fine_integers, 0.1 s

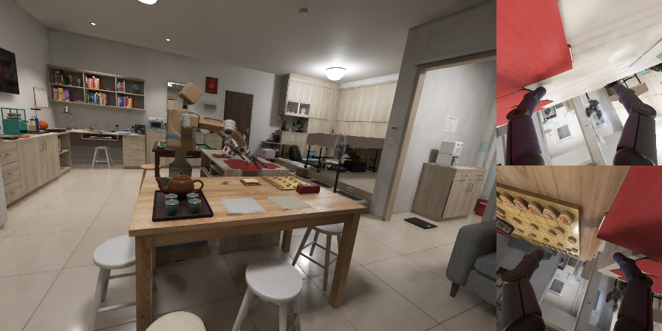R 650 -314 36, 73 -25 -64, 4 95 -32, 111, tips 0 -64 146, 0 63 147. L 670 244 36, 77 18 -61, 4 94 33, 109, tips 0 63 146, 0 -62 147. Base. Camera -135 -1860 386, 38 90 -19, 92 -37 9
65037,-31421,3595,-1194,22948,-4035,11052,0,-6422,14631,0,6290,14671,67043,24382,3631,2232,22386,3566,10875,0,6330,14649,0,-6205,14712,0,0,0

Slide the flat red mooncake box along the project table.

64970,-31221,2427,-1202,22946,-4017,8861,0,-5122,14731,0,4490,14871,66944,24137,2586,2234,22372,3550,9075,0,6030,14649,0,-5805,14712,12,-3,0
